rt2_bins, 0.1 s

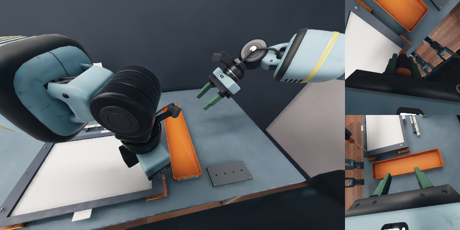R 516 -195 216, 1 64 -76, 100 0 1, 62. L 309 17 194, 1 0 -100, -91 -41 -1, 29. Base. Head -10 45. Camera 180 -15 495, 70 -13 -70, -18 -98 0

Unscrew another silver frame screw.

0 128 128 128 128 128 128 110 127 127 128 129 128 172 255 128 128 128 128 128
